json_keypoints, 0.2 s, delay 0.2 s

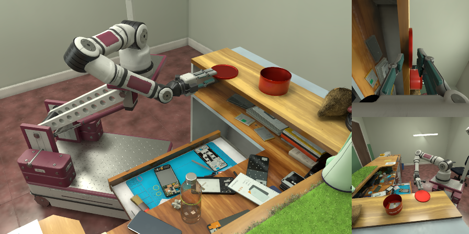R 659 -80 297, 71 71 0, 0 0 100, 33. Camera 786 -1296 980, -19 78 -60, 98 22 -2
{"arm": {"points": [574.2, -164.9, 296.9, 658.8, -79.8, 270.6, 658.9, -79.9, 323.1]}}

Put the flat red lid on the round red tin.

{"arm": {"points": [577.3, -162.7, 296.2, 661.9, -77.4, 270.6, 661.8, -77.7, 323.1]}}
